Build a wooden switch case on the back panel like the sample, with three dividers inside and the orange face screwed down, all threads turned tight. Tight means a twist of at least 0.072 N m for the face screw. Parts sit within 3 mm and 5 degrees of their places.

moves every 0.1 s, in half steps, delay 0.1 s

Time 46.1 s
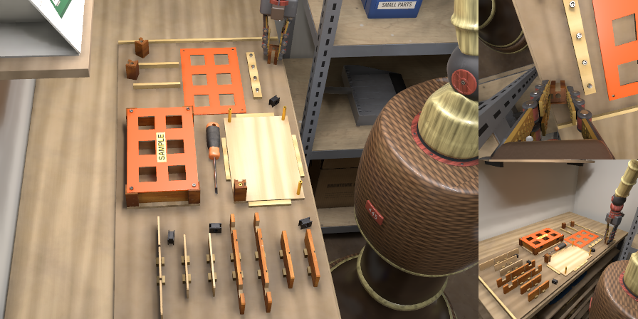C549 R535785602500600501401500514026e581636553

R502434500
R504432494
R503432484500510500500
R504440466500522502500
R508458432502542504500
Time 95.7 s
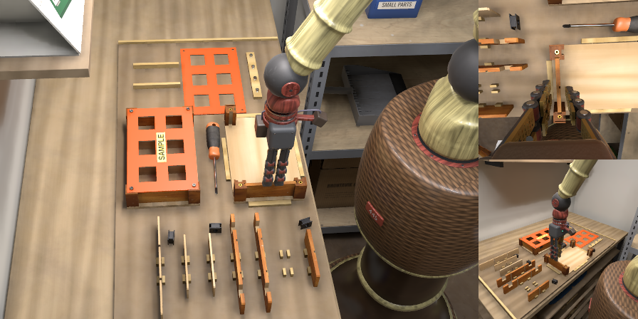C549 R528777484500600499490501600025e587622496

hold
R513488483500480500500
R523478461500456500500
R530470442500434502500
R535468430500420502500
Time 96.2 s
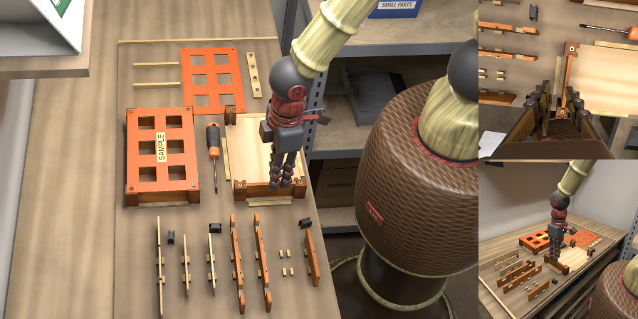C549 R532774477499600500462500592025e592619493

R541474422500416500500
R543482417498416498500
R542496414498414498500
R539510416498412500500
R539524420498414500500
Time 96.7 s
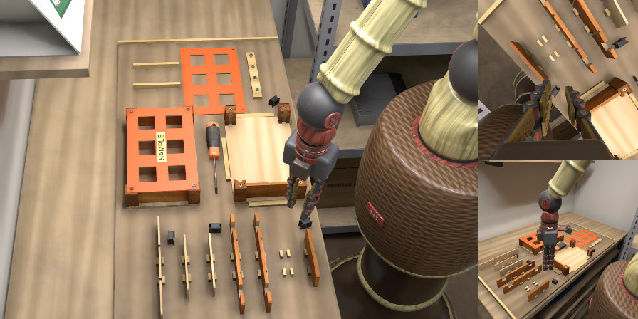C549 R543771454499600500407499536025e598618486

R537532428498422498500
R529536448498442498500
R516532471496466500500
R507518490496486500500
R502504500498496500500
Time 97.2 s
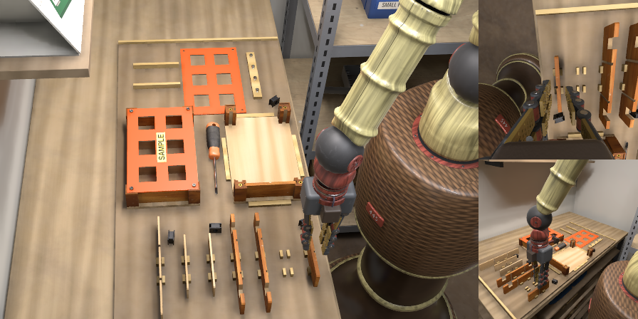C549 R549780441500600500400500490024e594622477

hold
hold
hold
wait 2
R500498504
hold
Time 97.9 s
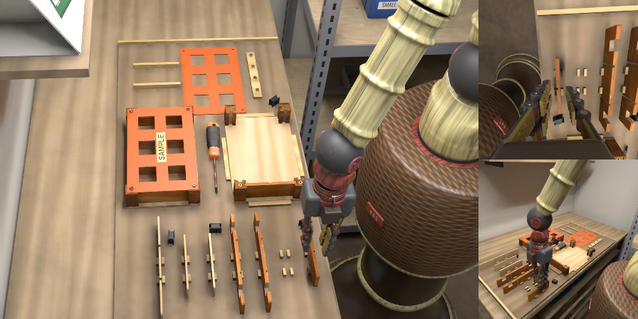C549 R549780441500600500400500490025e594623477

hold
hold
R502512504
R502526504
R500532502
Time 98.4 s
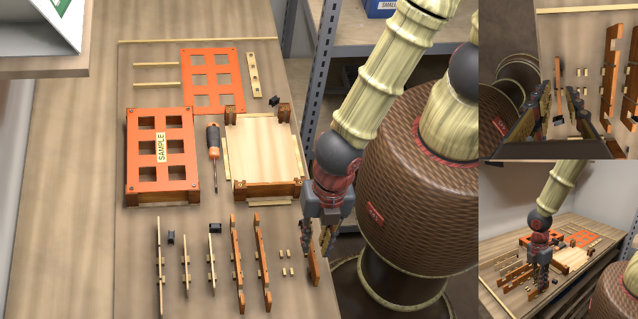C549 R549784442500600500400500490025e592624475

R500530502
R502530502
R502526502
R502514502
R500502504
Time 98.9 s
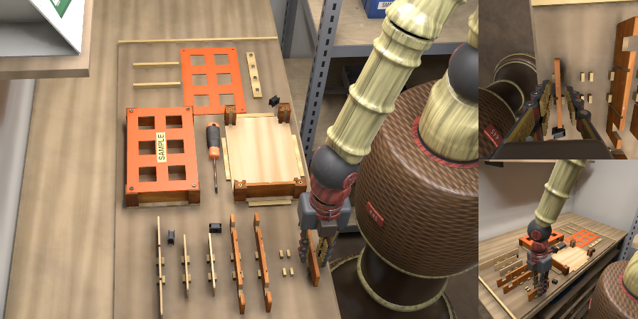C549 R549791441500600500400500490025e587629472

hold
R502496504498500500476
hold
R500498502500500500500
hold
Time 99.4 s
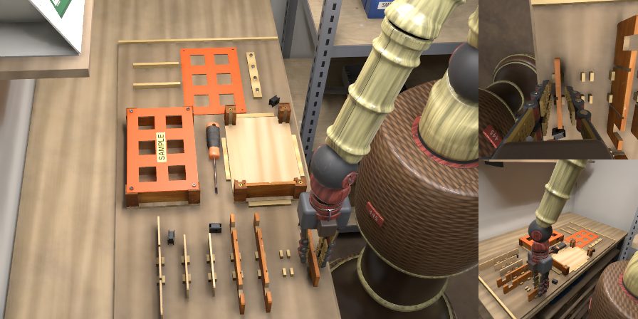C549 R549791442500600499400500491025e587629472

hold
R502496502
hold
hold
hold
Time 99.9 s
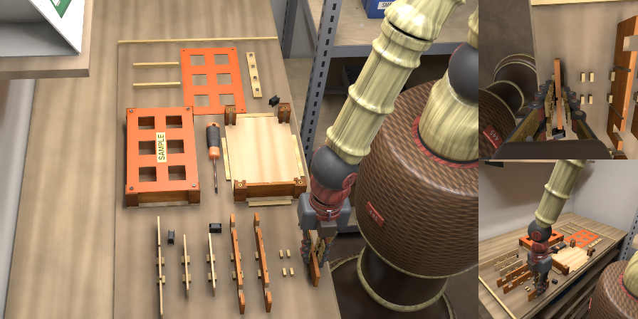C549 R549791441500600499400500491008e587629472

hold
hold
hold
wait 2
R502474502
R502448502
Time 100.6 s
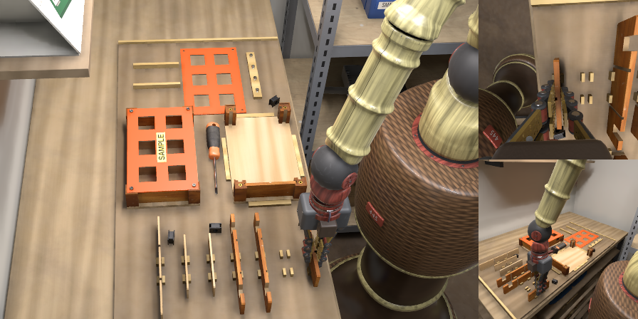C549 R549791441500600499400500491007e588628473

R502432504
R499428508
R493432522500510500500
R487444543502520500500
R479462577502534502500
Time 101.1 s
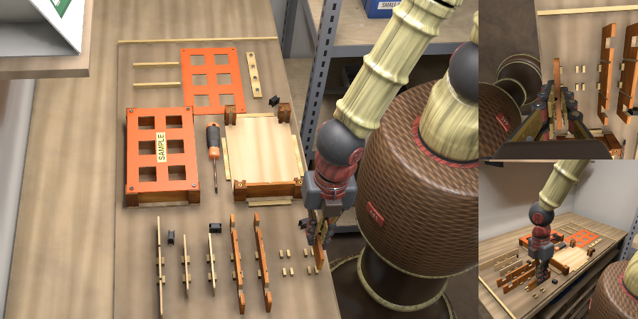C549 R548773444499600499400499496007e599618483

R473478603502544504500
R471484614502550504500
R471486614504552504500
R471490614504552504500
R469492614506552506500
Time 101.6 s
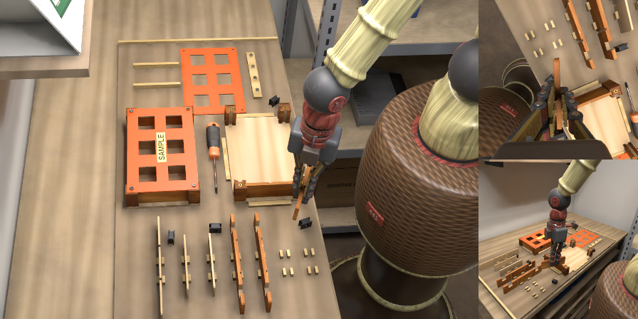C549 R541768472497600500407497538007e603616495

R469496616506552504500
R471498616506552504500
R471500616506552504500
R469502614508552505500
R469504614508552503500
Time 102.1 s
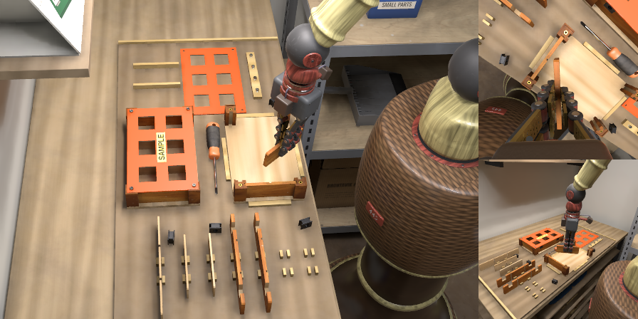C549 R532768503494600504436493576007e600616503

R471506614508552503500
R471510614508552503500
R471512610508550503500
R476514595506544502500
R483516573506536502500
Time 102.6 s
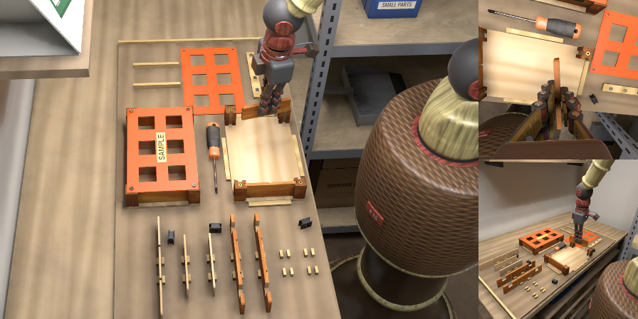C549 R524771534497599511478489597007e590621513

R491524544506522502500
R497528518
R500518504
R502506500
R504498500500500500500
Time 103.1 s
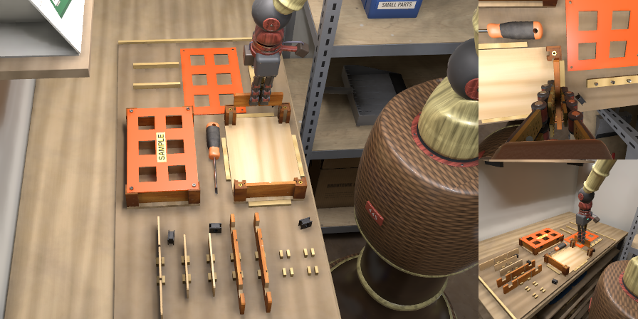C549 R522777542498599514491486599007e584624516

hold
R502498500
R502504498
R502508498
R502506498
